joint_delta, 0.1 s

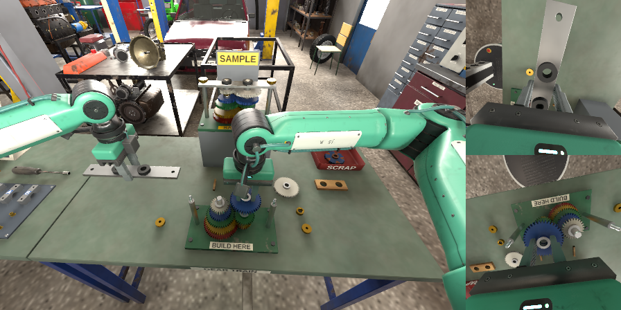R joints 91 28 -87 122 -88 93 -81, 429 -46 179, 0 0 -100, 7 100 0, 28. L joints 91 58 -82 118 94 -97 -34, 505 270 208, 0 0 -100, 100 -7 0, 39. Torso joints 654. Base. Camera 139 -1 600, 73 -3 -68, -3 -100 0

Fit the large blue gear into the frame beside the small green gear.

R486500487501478491501472 L500500500500500500500490
